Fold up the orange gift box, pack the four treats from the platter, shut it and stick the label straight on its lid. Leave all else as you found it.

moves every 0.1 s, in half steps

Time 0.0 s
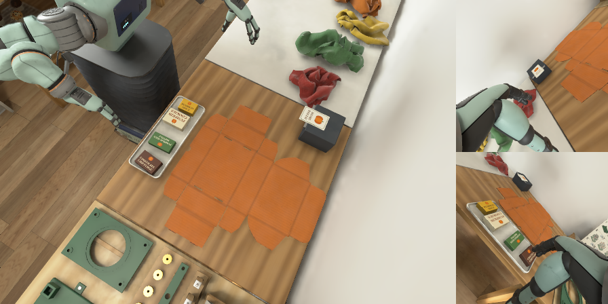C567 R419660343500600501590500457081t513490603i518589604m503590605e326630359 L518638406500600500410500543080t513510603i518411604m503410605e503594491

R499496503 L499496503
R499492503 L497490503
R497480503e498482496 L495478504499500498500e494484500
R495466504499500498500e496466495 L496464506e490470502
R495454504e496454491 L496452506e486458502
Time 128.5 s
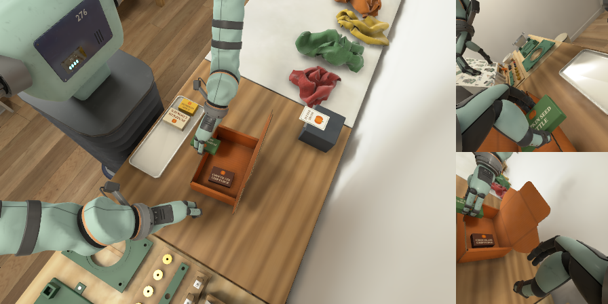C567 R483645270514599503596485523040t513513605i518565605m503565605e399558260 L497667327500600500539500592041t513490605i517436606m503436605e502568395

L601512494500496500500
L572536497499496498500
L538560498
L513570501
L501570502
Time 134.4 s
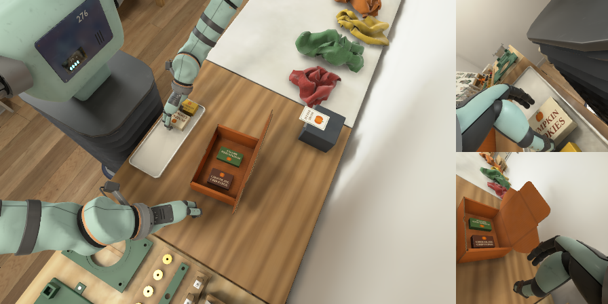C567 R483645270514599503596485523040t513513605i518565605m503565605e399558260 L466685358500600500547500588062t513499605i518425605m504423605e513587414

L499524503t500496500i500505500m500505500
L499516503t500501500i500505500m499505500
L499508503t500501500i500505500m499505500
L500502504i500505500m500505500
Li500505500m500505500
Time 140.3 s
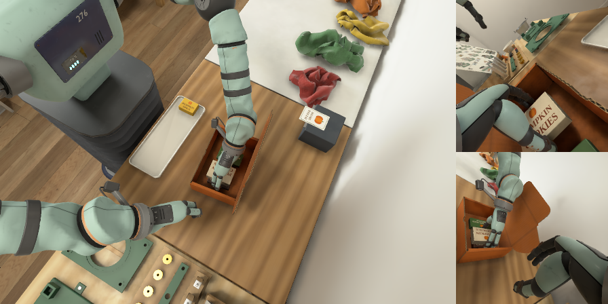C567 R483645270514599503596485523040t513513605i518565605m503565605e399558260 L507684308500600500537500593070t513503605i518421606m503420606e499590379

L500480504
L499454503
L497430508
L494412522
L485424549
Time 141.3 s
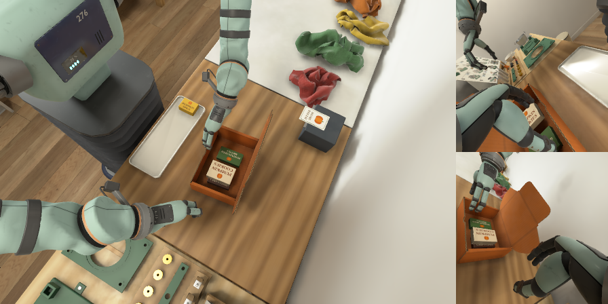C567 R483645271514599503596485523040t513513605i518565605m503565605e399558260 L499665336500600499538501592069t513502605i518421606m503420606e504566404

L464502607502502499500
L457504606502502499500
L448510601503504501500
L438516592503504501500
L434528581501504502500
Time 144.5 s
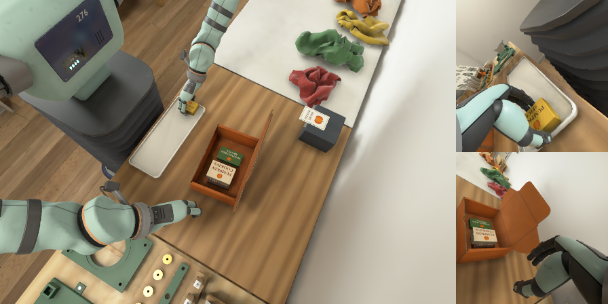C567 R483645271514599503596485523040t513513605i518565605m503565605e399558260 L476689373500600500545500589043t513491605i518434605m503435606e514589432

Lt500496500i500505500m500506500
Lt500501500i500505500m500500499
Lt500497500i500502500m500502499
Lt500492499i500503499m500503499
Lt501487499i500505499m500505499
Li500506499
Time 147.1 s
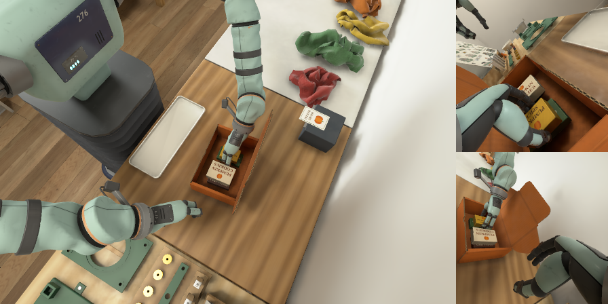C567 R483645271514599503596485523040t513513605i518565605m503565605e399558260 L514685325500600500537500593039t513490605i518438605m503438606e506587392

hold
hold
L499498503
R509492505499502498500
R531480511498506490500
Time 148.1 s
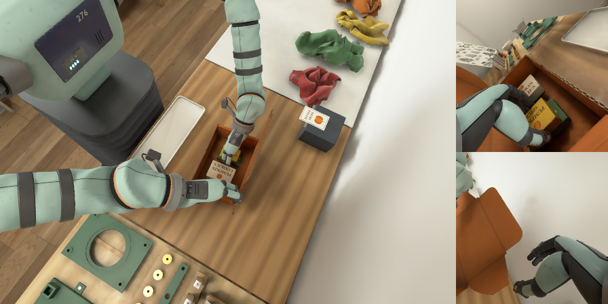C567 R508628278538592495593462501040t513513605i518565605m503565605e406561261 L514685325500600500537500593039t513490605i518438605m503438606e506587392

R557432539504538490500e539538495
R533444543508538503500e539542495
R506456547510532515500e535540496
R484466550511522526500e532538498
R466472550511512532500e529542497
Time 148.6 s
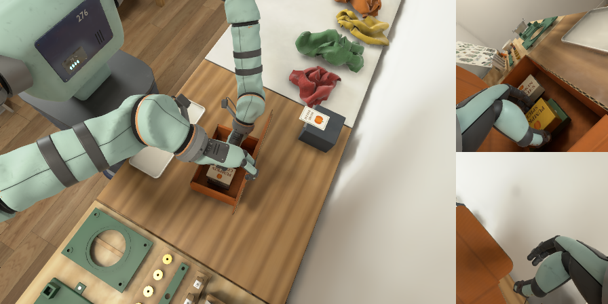C567 R511617290523597493593476472040t513513605i518565605m503565605e416571260 L514685326500600500537500593039t513490605i518438605m503438606e506587392

R457476548510502535500e523536497
R456478540508494531500e516530498
R463480530506490526500e515524500
R473484519505492517500e511518500
R485490510e506512500
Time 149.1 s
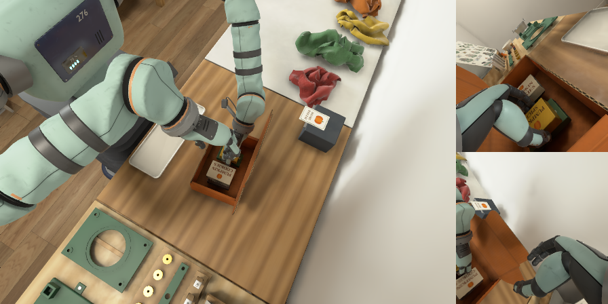C567 R501612299501600500597499476040t513513605i518565605m503565605e419578259 L514685326500600500537500593039t513490605i518438605m503438606e506587392

Re503502501
hold
hold
hold
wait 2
R497496503
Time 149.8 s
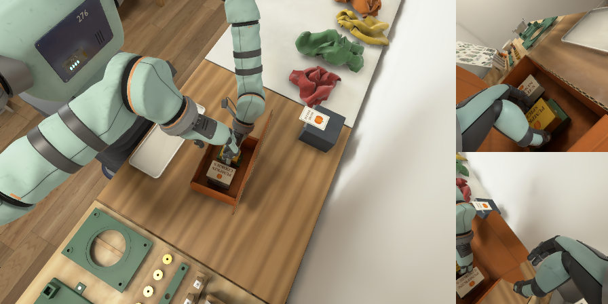C567 R501612299500600500597500476040t513513605i518565605m503565605e419578259 L514685326500600500537500593039t513490605i518438605m503438606e506587392

hold
R497496503
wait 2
Lt499488499i499507499
hold
Le494498490
R503498503 Lt500491499i500505499m500503499
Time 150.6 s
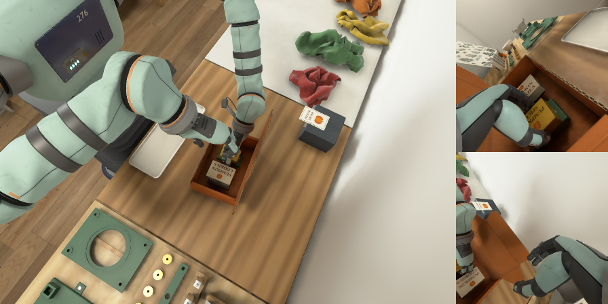C567 R501612299501600500597500476040t513513605i518565605m503565605e419578259 L514685326500600500537500593039t512490605i517438605m503438606e506587391

R525502509501504502500 Lt500497500i500501500m500501500
R551508518499508503500 Lt500501500i500499500m500499500
R571512527498510501500 L499496503t501501500i500498500m500499500
R584516531499512498500 L499488503t501502500i500498500m500498500
R586520530499512498500 L499464503t500502500i500497500m500497500
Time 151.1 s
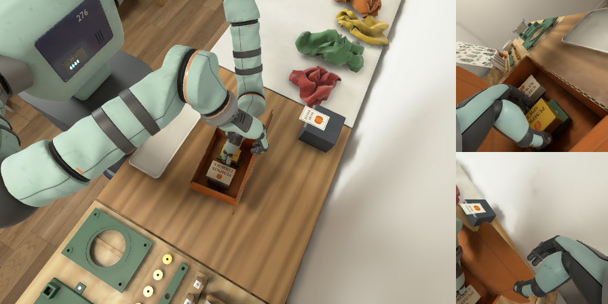C567 R519616304499600500595501468040t513513605i518565605m503565605e433579269 L514683326500600500537500593044t513492605i517436606m503436606e506586391

R573524526499512498500 L496438502499500498500t500505500i500492500m500492500
R542534518 L491416499498498494500t500510500i500487500m500487500
R514536507 L481410497497496488500t500514500i500484500m500484500
R501520502501502497500 L465428493495492472500t500512499i500486500m500486499
L450450488492488458500t500505499
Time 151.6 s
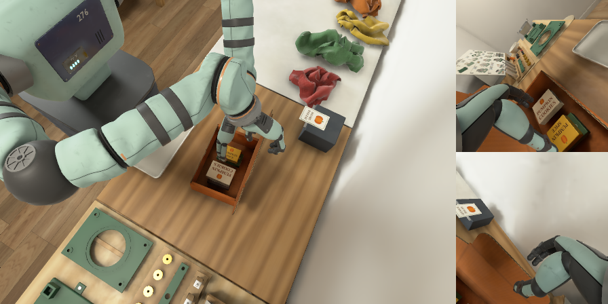C567 R527624307499600500593501463040t513513605i518565605m503565605e442584277 L509663324517599497532497595078t513507604i517416606m503417606e501567394

L446464489489484453500
L449474486489484451500e485484489
R498498501 L453478469489486451500
L458482450489486453500
L467486425491488456500
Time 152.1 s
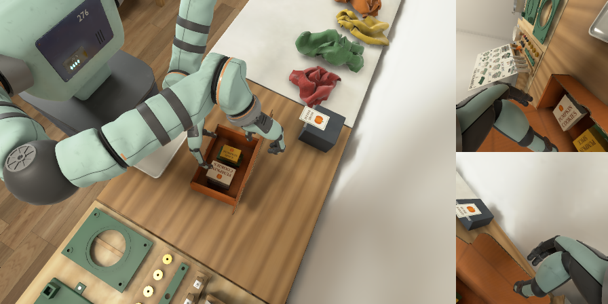C567 R527624307499600500593501463040t513513605i518565605m503565605e442585277 L498657315559581493516496599079t513507604i517414605m503415605e493561386

L475492407491488461500
L479496401489490463500e451554416
L484496407491492467500e474574437
L490496427494492474500e486570456
L494498448494494481500e491554471
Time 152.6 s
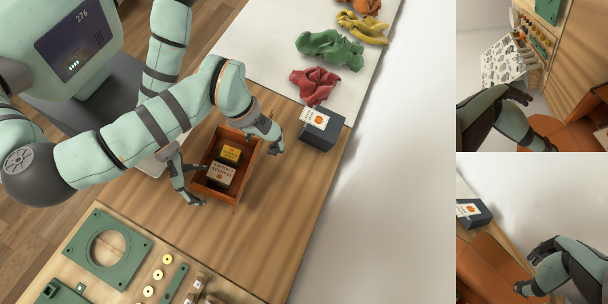C567 R527624307499600500593501463040t513513605i518565605m503565605e442585277 L494656291580560496506499600079t513507604i517414605m503415605e481575366

L498498475495498489500e496534484
hold
L501496502
hold
hold
R499500503t500501500m500499500
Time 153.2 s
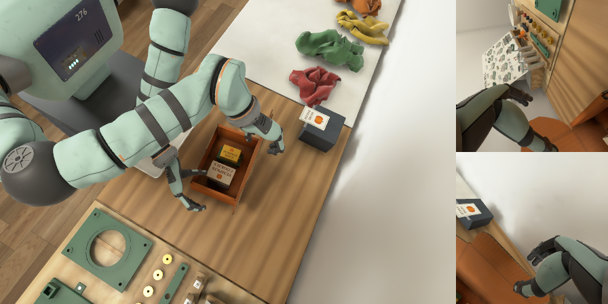C567 R527624307499600500593501463040t513513605i518565605m503565605e442584277 L494656289582557495506500600079t513507604i517414605m503415605e480578364

R499520503t500506500i500495500m500495500
R500540504
R502542504t499505500i500495500m500495500
R499538503t499506500i500495500m500495500
R499530503i500495500m500495500
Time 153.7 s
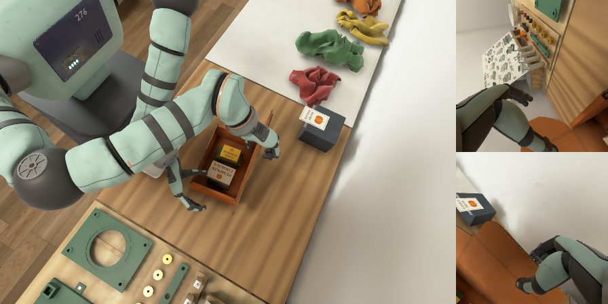C567 R527633307499600500593501463028t513519605i518559605m503559605e442589276 L494656288582557495506500600079t513507604i517414605m503415605e480578364

R497520503t500506500i500495500m500494500
R497510503t500506500i500495500m500494500
R499504503t500506500i500495500m500494500
Rt500506500i500495500m500494500
Rt500506500i500495500m500494500
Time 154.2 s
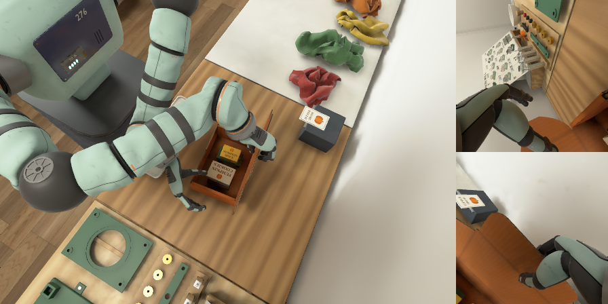C567 R527637307499600500593501463011t513528605i518551605m503550606e442592276 L494656289582557495506500600079t513507604i517414605m503415605e480578364

Rt500507499i500495500m500494499
Rt500507499i500495500m500494499
Ri500495500
Rt500501500i500494500m500500499
Rt501510496i499494497m501496498
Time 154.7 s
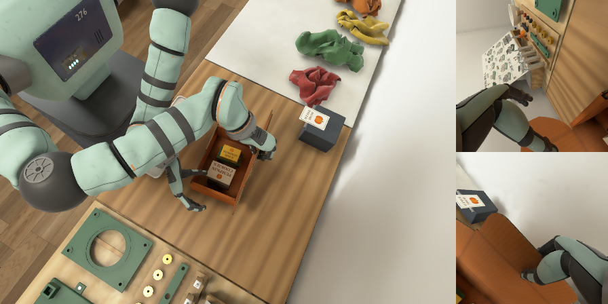C567 R527637307499600500593501463000t512532605i518545606m503545606e442591276 L494656289582557495506500600079t513507604i517414605m503415605e480578364

Rt502521491i499489494m501493496
Rt504528485i499485491m501491495
Rt503526486i499485492m500491495
Rt503525487
Rm500490495
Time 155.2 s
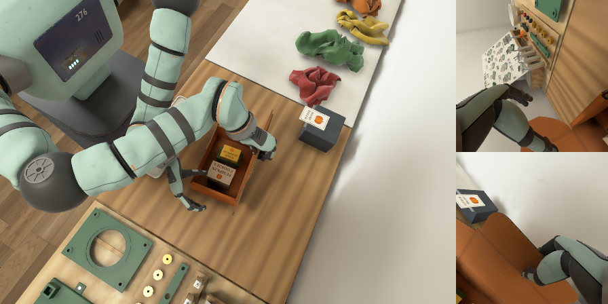C567 R527637307499600500593501463000t512535604i517544605m503545605e442592276 L494656288582557495506500600079t513507604i517414605m503415605e480578364

hold
hold
hold
R498494505
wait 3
Re500502500 L523496493e523522510
R499498503 L547496483e533536512
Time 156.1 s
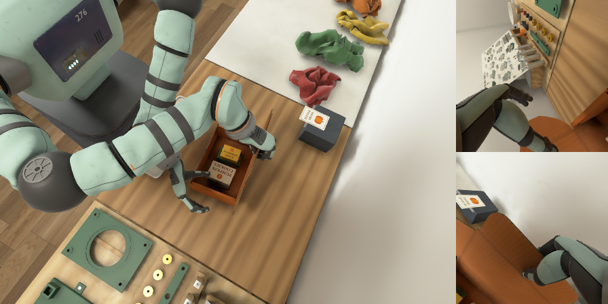C567 R527637307500600500593500463000t512535604i517544605m503545605e442591276 L497656287582557495506500600079t513507604i517414605m503415605e482580365

R501500502 L568498477e526532511
R499500503 L578496475e517528504
R497504503 L568496486e514518507
R497506503 L551496499
R497510503 L524494512
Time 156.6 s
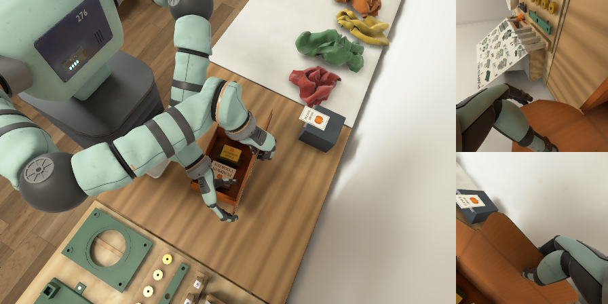C567 R527637307500600500593500463000t512535604i517544605m503545605e442592276 L515656283582557495506500600079t513507604i517414605m503415605e487586367

R499512503 L499498520e519506516
L485498521e521512515
R501514502 L479498522
L474498526i500504501
L474498532i500505501
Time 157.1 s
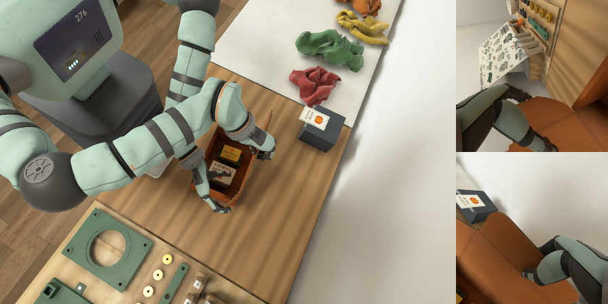C567 R527638307500600500593500463000t512535604i517544604m503544605e443592276 L509656289582557495507500600080t513507604i518411604m503413605e491586371

L476498538i500507502m501502501
L481498542i500507502
L488496544i500507502
L496498543i500507502
L502498542e512486519
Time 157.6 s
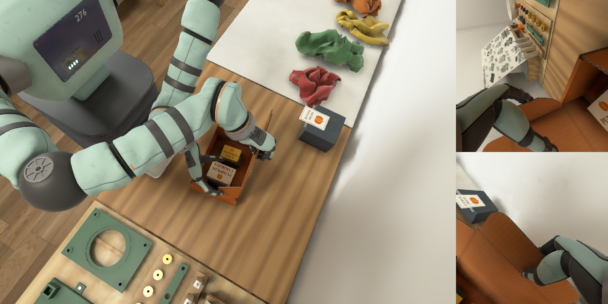C567 R527638307500600500593500463000t512535604i517544604m503544605e443592276 L505656299582557494507500600079t513507604i518416606m504414606e495582376

L508498542e513484521
L516498539m500501499
L521500537
L529496529
L531498524i499500499m499502500
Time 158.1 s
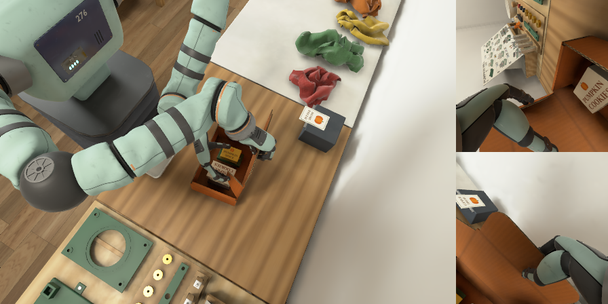C567 R527638307500600500593500463000t512535604i517544604m503544605e443592276 L510656308582557495507500600078t513507604i518419606m504413604e499580383

L531498518i500497499
L529498512i500496499m499503501
L525498507m499503501
L520498503m499504501
L516498502m499504501
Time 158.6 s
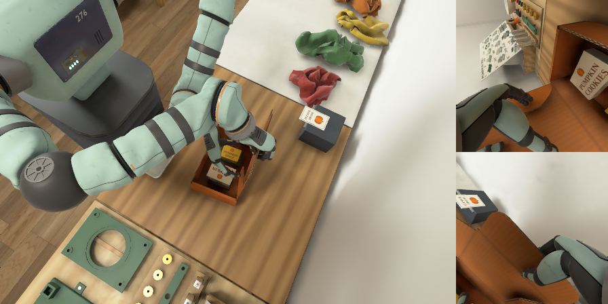C567 R527638307500600500593500463000t512535604i517544604m503544605e443592276 L517656311582557495507500600079t513507604i518415605m504414605e502580387

L506496504e497496499
L480496515e495490498
L458498530
L457498559500504500500m499501500
L470498581500512500500m499500500
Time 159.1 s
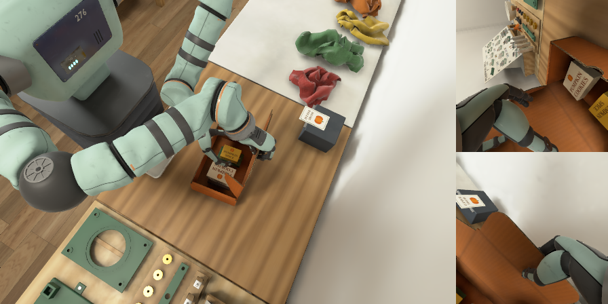C567 R527638307500600500593500463000t512535604i517544604m503544605e443592276 L509656320582557492509500600078t513507604i518415605m503417606e503578390

L502496585500528500500m500498499e531480587
L530494580500544500500e529474615
L540492577500550500500m501498500e524480635
L545492573500552500500e516498640
L553492563500550500500
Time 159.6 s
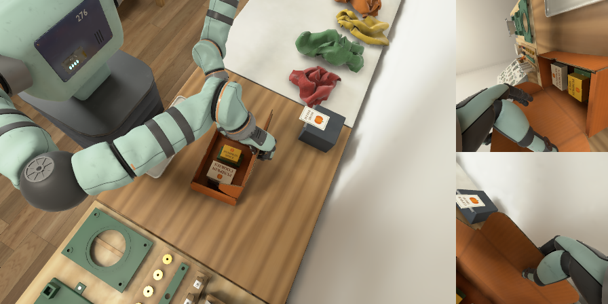C567 R527638307500600500593500463000t512535604i517544604m503544605e443592276 L517654339571557459550501587079t513507604i518415605m503414605e510574422

L564494552502546499500
L567498527504528498500
L561500501
R498514501501498502500 L535500490
hold
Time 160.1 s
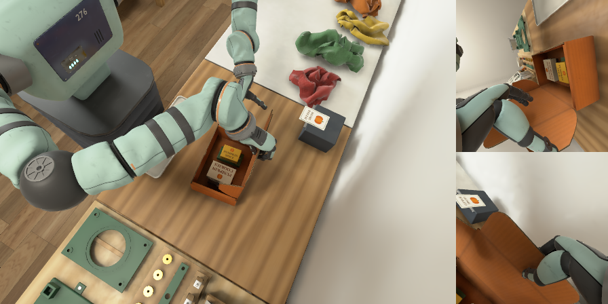C567 R528638307500600500593500464000t512535604i517544604m503544605e443592276 L530654343563558448563500577079t513507604i518415605m503414605e511584441

hold
hold
L520498492
L538498482
L540498477
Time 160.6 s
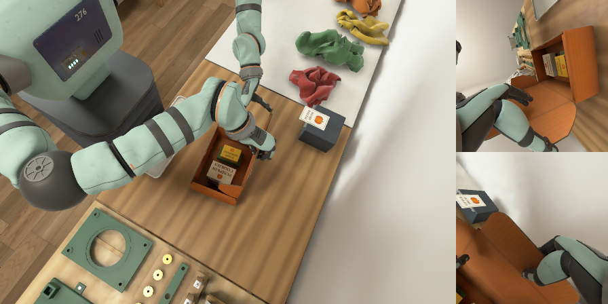C567 R527638307500600500593500464000t512535604i517544604m503544605e443592276 L535654340563557448564500577079t513507604i518415605m503414605e512587441

L531498475
L505498481
L482498488
L472496494t500497501e499470477
L467496498t499494502e499468481
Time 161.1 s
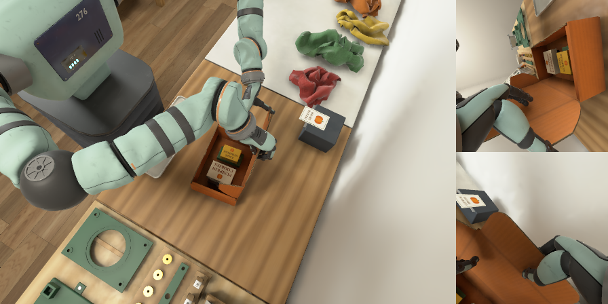C567 R528638307500600500593500464000t512535604i517544604m503544605e442592276 L534654337564557448563500578080t514514602i518415605m503414605e513586436

Re503506503 L461498499t499491503e496468480
L457498494t498488504e496468474
L454498486t498485504
L455498479t498484505
L462498475t498484504
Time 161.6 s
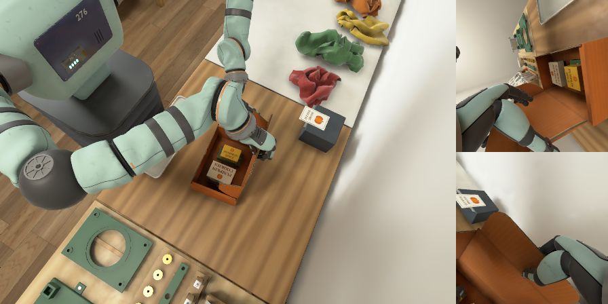C567 R527638307500600500593500463000t512535604i517544605m503545605e443592276 L523654335564557448563500578080t514509604i518415605m503414605e511578430

L466500470t498486503
L473500466t498489502
L477500464t498494501
L483498464t499496501e495492457
L491496461t500498501
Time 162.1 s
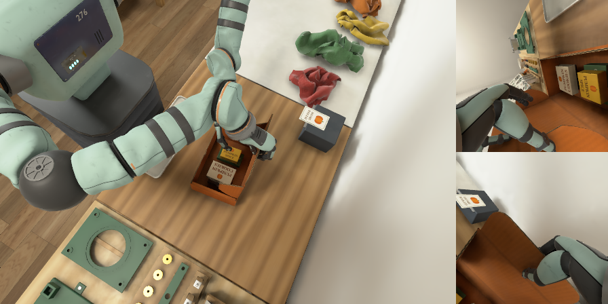C567 R527638307500600500593500464000t512535604i517544605m503545605e443592276 L517654326564557448563499578074t512501606i518415605m503414605e510575418

L498498462t500499500
L505498464t500499500
L511498469t500501500
L513498473
L513498480t500501500
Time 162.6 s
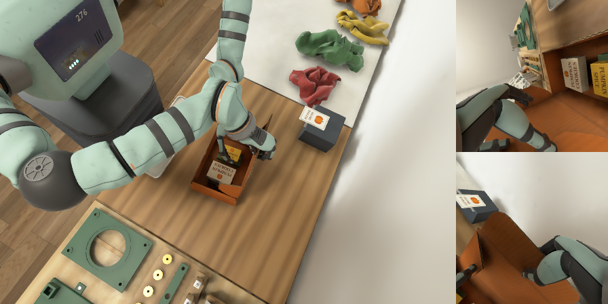C567 R527638307500600500593500464000t512535604i517544605m503545605e443592276 L519654317564557448563499577077t513505605i518415605m503414605e510577410

L512498487
L510498492t499500500
L501498497
L474498506t499500500
L445498514498500501500e491480489
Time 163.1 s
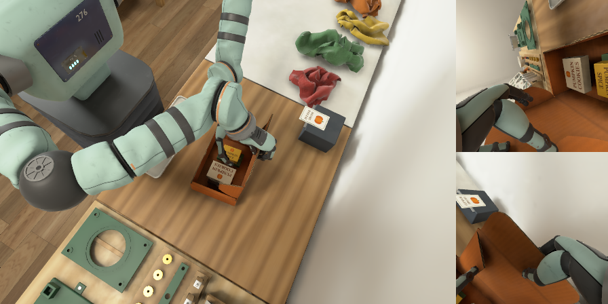C567 R528638307500600500593500464000t512535604i517544605m503545605e443592276 L517654316564557448563500578078t513506605i518415605m503414605e510577409

L423500512499496507500t499500500e487474477
L418500510497492514500e488484475
L448502517493482526500t500501500e503506503
L484504524490474539500
L500504528489472543500
